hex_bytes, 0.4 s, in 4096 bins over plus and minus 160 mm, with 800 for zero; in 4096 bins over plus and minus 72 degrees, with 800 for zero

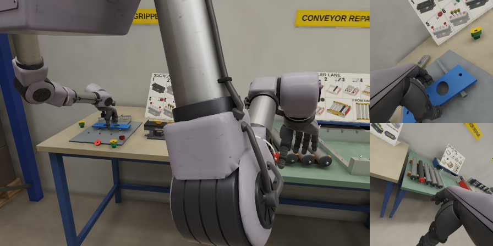R 285 278 539, 0 100 0, 60 0 80, 96, tips 15 -12 123, 26 105 124, 5 106 125, -16 106 122, -40 102 103. L -386 416 1124, 0 100 0, -12 0 -99, 50, tips 15 -14 124, 23 -79 125, 5 -79 125, -11 -40 64, -27 -37 58. Base. Camera 444, 1 33 94, 100 -2 0

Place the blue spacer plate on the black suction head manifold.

8008008008008008000008008008008008008008008008008008008008008008008008007D2800800800A1E8027DA7EC8008357F88008337F77FF7FF7CD7FF8007DF800800800
